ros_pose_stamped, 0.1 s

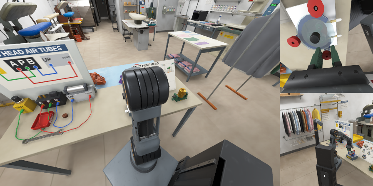R 338 -173 132, 0 1 -100, -86 50 0, 25. Base. Head -48 45. Camera -6 107 665, 47 -52 -71, -74 -67 0
pose: {position: {x: 0.3379, y: -0.1727, z: 0.1316}, orientation: {x: -0.498, y: 0.867, z: 0.002, w: 0.002}}
gripper: {position: 0.0255}
base: {forward: 0.0000, left: 0.0000, turn_left: 0.000}
head: {pan: -0.839, tilt: 0.790}

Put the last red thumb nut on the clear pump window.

pose: {position: {x: 0.3380, y: -0.1726, z: 0.1278}, orientation: {x: -0.498, y: 0.867, z: 0.002, w: 0.000}}
gripper: {position: 0.0150}
head: {pan: -0.837, tilt: 0.790}
